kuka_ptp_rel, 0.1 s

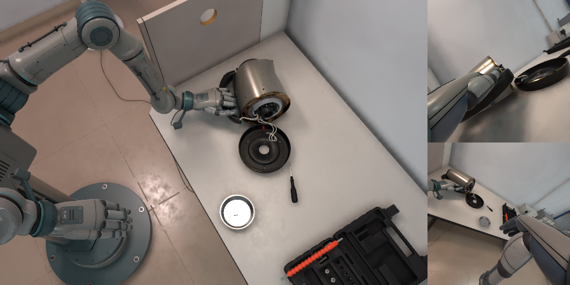R joints 147 39 64 124 85 65 -143, 433 0 330, 0 0 -100, 89 46 0, 93, tips 15 -10 122, 21 103 119, 4 105 123, -13 105 119, -28 101 98. L joints 118 43 -9 101 -41 72 -17, 567 474 30, 60 12 -79, -70 -39 -59, 0, tips 54 -100 78, 22 -65 102, 5 -55 102, -12 -57 98, -31 -64 92. Torso joints 762. Camera 757 -51 1079, -18 36 -92, 95 32 -6

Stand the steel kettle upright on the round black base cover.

L: PTP_REL {A1 0.34, A2 -0.01, A3 -0.18, A4 0.05, A5 0.06, A6 -0.26, A7 0.11}
L: SET_ring({ring_x -0.2, ring_y 1.5, ring_z -1.4})
L: SET_little({little_x 0.2, little_y 1.5, little_z -0.8})
